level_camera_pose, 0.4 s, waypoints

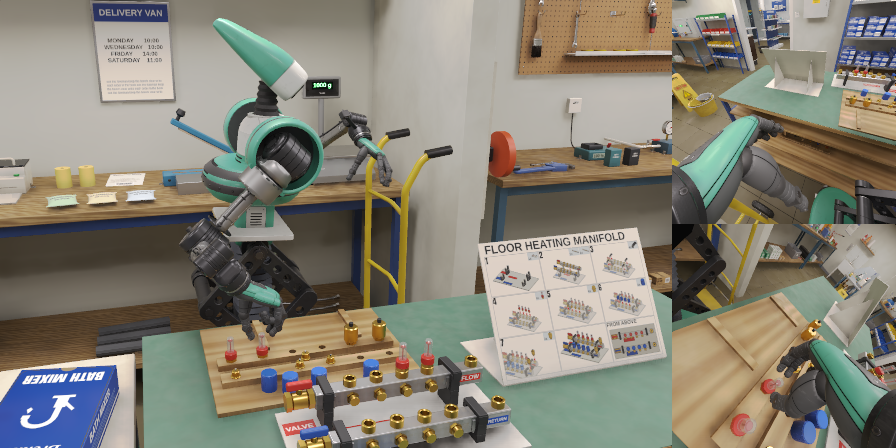R -155 640 1200, 0 100 0, 84 0 54, 30, tips 15 24 124, 24 69 125, 6 69 125, -10 40 66, -21 39 59. L 97 461 1846, -25 84 -47, -86 3 52, 96, tips 15 12 123, 21 -106 124, 4 -106 125, -13 -107 122, -28 -104 102. Base. Camera 724, 0 31 95, 100 -1 0
R461660550500600500584500554030t500500500i500500500m500500500r500500500l500500500 L524615711475584453414503552096t500500500i500500500m500500500r500500500l500500500 B500500500

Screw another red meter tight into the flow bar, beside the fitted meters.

R461663550500600500585500553017t500507500i500492500m500492500
